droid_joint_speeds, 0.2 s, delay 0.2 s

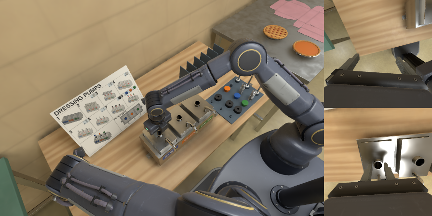R joints -32 68 14 70 -32 61 59, 463 151 169, 0 0 -100, 1 -100 0, 34. L joints 9 9 -25 101 -15 61 -47, 359 448 303, 0 0 -100, -35 -94 0, 110. Torso joints 586. Base. Camera 157 346 906, 45 -32 -83, -64 -76 -5

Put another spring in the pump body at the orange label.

[-0.01, -0.16, 0.02, 0.03, 0.06, 0.13, 0.00, 0.67, 0.00, 0.00, 0.00, 0.00, 0.00, 0.00, 0.00, 0.00, 0.000, 0.000, 0.000, 0.00]
